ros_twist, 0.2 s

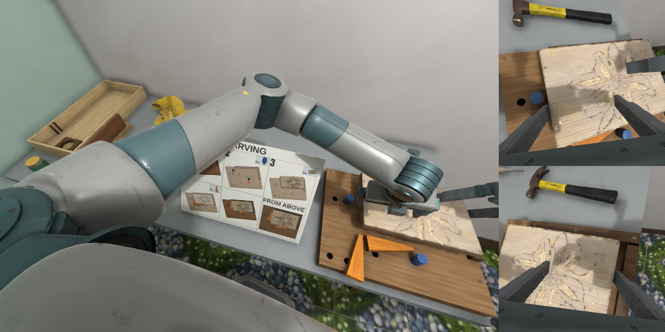R 605 -417 124, 19 33 -93, 18 -94 -30, 128. L 524 -241 121, 33 -27 -91, 3 -96 29, 128. Base. Camera 124 26 685, 54 24 -81, 41 -91 0

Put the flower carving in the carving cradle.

right_twist: {linear: {x: 0.006, y: 0.005, z: -0.050}, angular: {x: -0.01, y: -0.02, z: 0.06}}
right_gripper: {position: 0.128}
left_twist: {linear: {x: -0.001, y: 0.005, z: -0.053}, angular: {x: 0.01, y: 0.00, z: 0.01}}
left_gripper: {position: 0.128}
cmd_vel: {linear: {x: 0.000, y: 0.000}, angular: {z: 0.00}}
